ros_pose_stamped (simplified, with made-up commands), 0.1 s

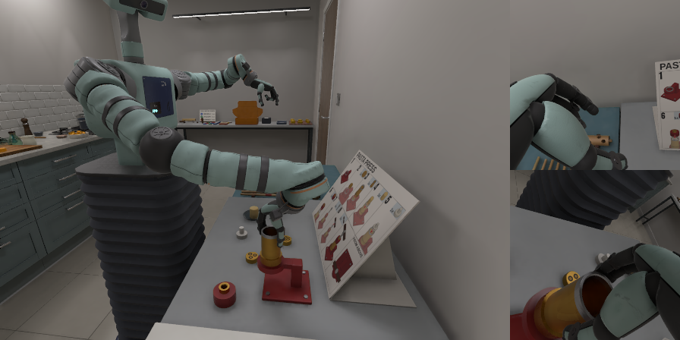R 476 -301 149, 0 0 -100, -66 75 0, 54, tips 12 6 104, 17 72 106, 4 73 106. L 438 200 441, 24 -43 -87, -87 -50 0, 34, tips 13 -7 105, 13 -71 105, 5 -36 62. Base. Camera 509 -828 499, -12 94 -32, 99 13 -2
right_pose: {position: {x: 0.4758, y: -0.3013, z: 0.1494}, orientation: {x: 0.352, y: -0.936, z: -0.002, w: 0.001}}
right_gripper: {position: 0.0538}
right_thumb: {thumb_x: 0.0121, thumb_y: 0.0061, thumb_z: 0.1045}
right_index: {index_x: 0.0175, index_y: 0.0724, index_z: 0.1055}
right_middle: {middle_x: 0.0035, middle_y: 0.0727, middle_z: 0.1057}
left_pose: {position: {x: 0.4378, y: 0.2005, z: 0.4410}, orientation: {x: 0.837, y: -0.484, z: 0.221, w: 0.130}}
left_gripper: {position: 0.0341}
left_thumb: {thumb_x: 0.0126, thumb_y: -0.0070, thumb_z: 0.1046}
left_index: {index_x: 0.0128, index_y: -0.0710, index_z: 0.1054}
left_middle: {middle_x: 0.0052, middle_y: -0.0364, middle_z: 0.0624}
base: {forward: 0.0000, left: 0.0000, turn_left: 0.000}

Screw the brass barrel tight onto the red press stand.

right_pose: {position: {x: 0.4763, y: -0.3008, z: 0.1488}, orientation: {x: 0.339, y: -0.941, z: -0.002, w: 0.001}}
right_gripper: {position: 0.0462}
right_thumb: {thumb_x: 0.0131, thumb_y: 0.0111, thumb_z: 0.1045}
right_index: {index_x: 0.0175, index_y: 0.0684, index_z: 0.1055}
right_middle: {middle_x: 0.0035, middle_y: 0.0677, middle_z: 0.1057}
left_pose: {position: {x: 0.4379, y: 0.2007, z: 0.4409}, orientation: {x: 0.837, y: -0.484, z: 0.221, w: 0.130}}
left_thumb: {thumb_x: 0.0127, thumb_y: -0.0071, thumb_z: 0.1046}
left_index: {index_x: 0.0128, index_y: -0.0712, index_z: 0.1054}
left_middle: {middle_x: 0.0052, middle_y: -0.0362, middle_z: 0.0618}
base: {forward: 0.0000, left: -0.0001, turn_left: 0.000}
